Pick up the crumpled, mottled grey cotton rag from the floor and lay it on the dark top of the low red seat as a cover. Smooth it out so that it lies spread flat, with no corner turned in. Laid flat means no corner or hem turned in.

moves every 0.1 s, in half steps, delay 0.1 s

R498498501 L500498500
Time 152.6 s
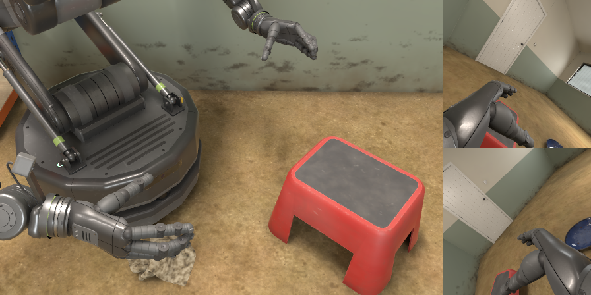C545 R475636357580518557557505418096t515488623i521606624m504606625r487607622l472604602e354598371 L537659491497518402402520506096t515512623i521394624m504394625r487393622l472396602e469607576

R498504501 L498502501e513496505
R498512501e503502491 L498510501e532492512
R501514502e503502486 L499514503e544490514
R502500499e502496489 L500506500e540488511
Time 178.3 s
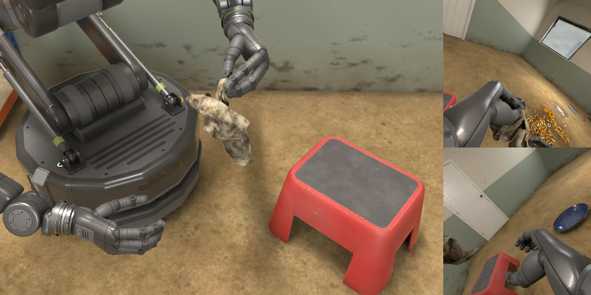C545 R461674381583520552553500415058t515510625i521583625m504583625r488584621l472586610e348625403 L499624415449534421416500554000t515459625i522450626m506450626r488453622l473451609e498637539

R501498502
hold
hold
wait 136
R509494506494498495500t500502500i500499500m500499501r500499500
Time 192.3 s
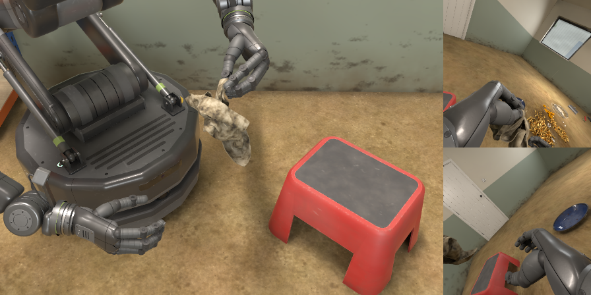C545 R461674381583520552553500415058t515510625i521583625m504583625r488584621l472586610e348626403 L499624415449534421416500554000t515459625i522450626m506450626r488453622l473451609e498637539

R520490511488496489500t500506500i500495500m500495501r500495500l500495500
R534486518480494482500m500495500l500491500
R544482521474494477500t500505500i500495500m500494500r500495500
R550478523470492475500t500504500i500495500m500495500r500495500l500498499
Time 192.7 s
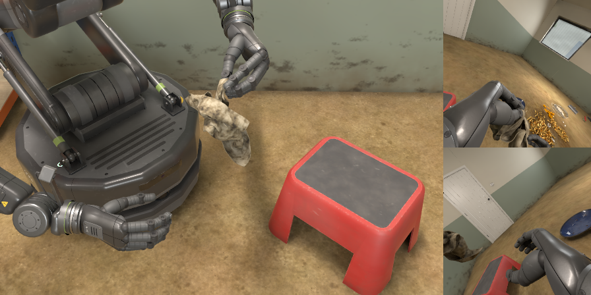C545 R465673384583518553555488417049t515515625i521579625m504579625r488580621l472579610e351629405 L499624415449534421416500554000t515459625i522450626m506450626r488453622l473451609e498637539

R550478523469492473500t500500499i500499500m500499500l500499499
R552478525471490472500t501510498i500494499m500497499
R552478525471492472500t500501500i500498500m500499500l500499500
R553478524469492473500t500506500i500496500m500497500
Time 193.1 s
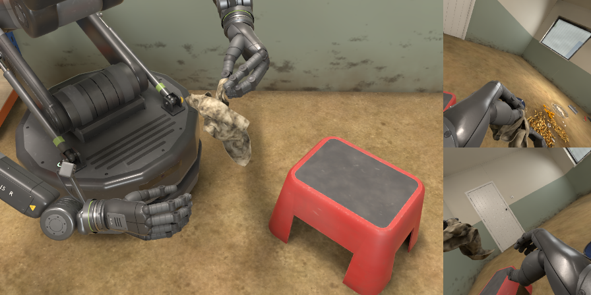C545 R476669389583513554555461426039t515521624i521574625m504575625r488575621l472577609e361636408 L499624415449534421416500554000t515459625i522450626m506450626r488453622l473451609e498637539

R550478523469492473500t500497501i500501501m500500501
R550478523468490471500t500498500m499500500
R550478523471490472500m500501500
R550480523471490472500
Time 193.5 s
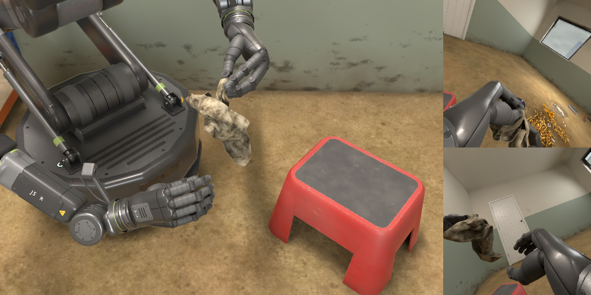C545 R486665393582509557548436440039t515520624i521574626m504574626r488575621l472577609e374641409 L500624415449534421416500554000t515459625i522450626m506450626r488453622l473451609e498637539

R548480523473492475500
R537484518479494480500
R526486513485496486500
R512492506493498493500
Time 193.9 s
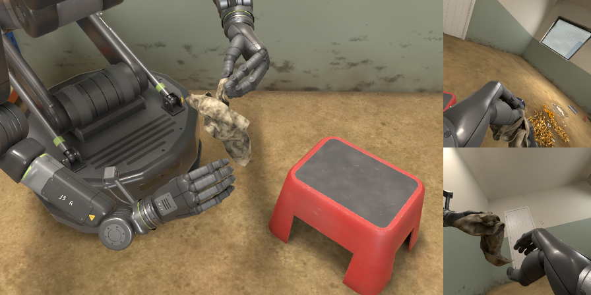C545 R494661398580505560540420454040t515519624i521574626m504575626r488575621l472577609e388643408 L500624415449534421416500554000t515459625i522450626m506450626r488453622l473451609e498637539

hold
R500498500
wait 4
R497498499
hold
hold
